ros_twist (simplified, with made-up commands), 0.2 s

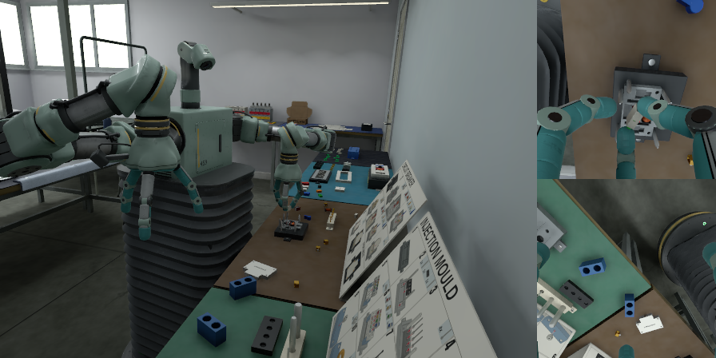R 314 -478 241, 0 0 -100, -49 87 0, 142, tips 0 -82 147, 71 41 147, -71 41 147. L 337 109 85, 0 0 -100, 70 71 0, 25, tips 0 20 146, 16 -10 146, -19 -11 146. Base. Camera 763 -942 485, -41 87 -26, 90 44 4

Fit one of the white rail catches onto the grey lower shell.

right_twist: {linear: {x: 0.000, y: -0.002, z: -0.001}, angular: {x: 0.00, y: 0.00, z: 0.00}}
right_gripper: {position: 0.142}
right_thumb: {thumb_x: 0.000, thumb_y: 0.000, thumb_z: 0.000}
right_index: {index_x: 0.000, index_y: 0.000, index_z: 0.000}
right_middle: {middle_x: 0.000, middle_y: 0.000, middle_z: 0.000}
left_twist: {linear: {x: 0.003, y: -0.074, z: -0.051}, angular: {x: 0.01, y: 0.01, z: 0.96}}
left_gripper: {position: 0.023}
left_thumb: {thumb_x: 0.000, thumb_y: 0.000, thumb_z: 0.000}
left_index: {index_x: 0.000, index_y: 0.000, index_z: 0.000}
left_middle: {middle_x: -0.002, middle_y: 0.005, middle_z: -0.006}
cmd_vel: {linear: {x: 0.000, y: 0.000}, angular: {z: 0.00}}
